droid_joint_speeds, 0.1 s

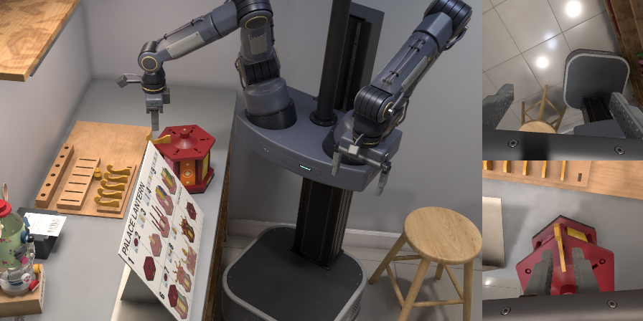R joints -43 48 -90 112 39 58 -13, 377 -348 217, 0 0 -100, -73 -68 0, 22. L joints 2 -1 0 114 -22 67 7, 343 285 309, 0 0 -100, 0 -100 0, 110. Torso joints 585. Base. Camera 1508 696 1292, -66 -43 -62, -58 82 5

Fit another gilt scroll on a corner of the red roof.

[0.68, 0.14, 0.25, -0.60, 0.12, 0.21, 0.26, 0.80, -0.01, -0.03, 0.01, -0.01, 0.01, 0.04, -0.01, 0.00, -0.012, 0.000, 0.000, 0.00]
